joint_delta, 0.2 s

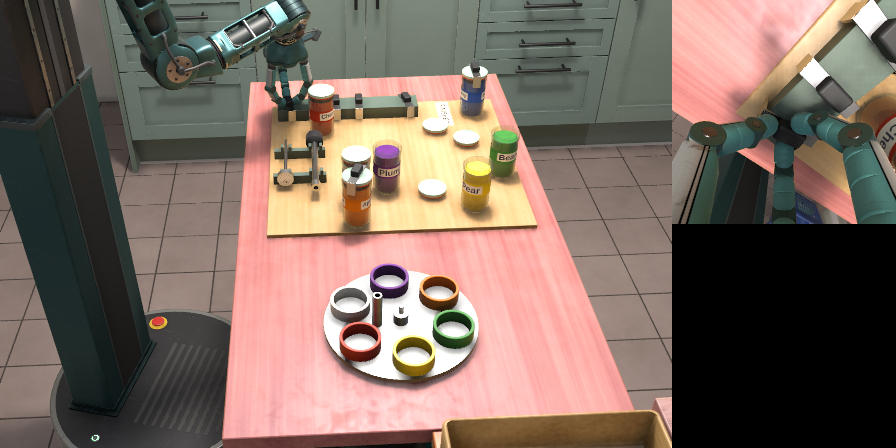R joints -45 7 97 38 -90 112, 286 305 54, 0 0 -100, 47 -88 -1, 16, tips 0 -15 151, 14 8 152, -15 8 152. Torso joints 812. Base. Camera 757 -1255 962, -18 77 -61, 98 22 -2

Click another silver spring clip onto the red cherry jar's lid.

R500502518500484512498t500523485i468481474m532481475 B500500500
